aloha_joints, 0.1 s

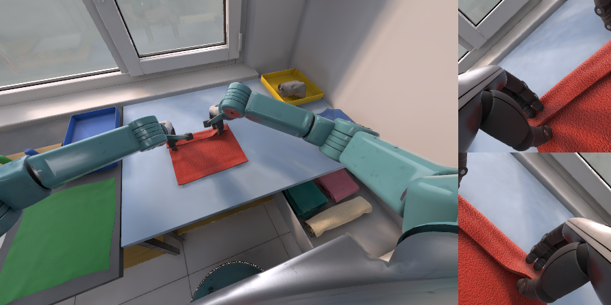R joints 67 30 -59 94 32 -74 51, 629 -134 741, -1 5 -100, 100 6 -1, 25, tips 15 27 124, 21 66 126, 4 67 125. L joints 87 19 -91 89 33 -68 82, 623 33 732, 6 -7 -100, -100 1 -6, 24, tips 15 -27 124, 21 -66 126, 4 -66 126. Torso joints 164. Base. Head -20 54. Camera 202 -25 1205, 55 -20 -81, -34 -94 0
[1.511, 0.338, -1.592, 1.554, 0.571, -1.196, 1.427, 0.25, 0.015, -0.027, 0.124, 0.021, -0.066, 0.126, 0.004, -0.066, 0.126, 1.172, 0.521, -1.032, 1.642, 0.555, -1.293, 0.895, 0.26, 0.015, 0.027, 0.124, 0.021, 0.066, 0.126, 0.004, 0.067, 0.125, 0.164, 0.000, 0.000, 0.000, -0.351, 0.951]

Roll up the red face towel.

[1.511, 0.338, -1.592, 1.553, 0.572, -1.195, 1.426, 0.25, 0.015, -0.028, 0.124, 0.021, -0.066, 0.126, 0.005, -0.066, 0.125, 1.246, 0.472, -1.016, 1.522, 0.686, -1.370, 0.806, 0.26, 0.015, 0.026, 0.125, 0.021, 0.066, 0.125, 0.004, 0.067, 0.126, 0.164, 0.000, 0.000, 0.000, -0.350, 0.951]
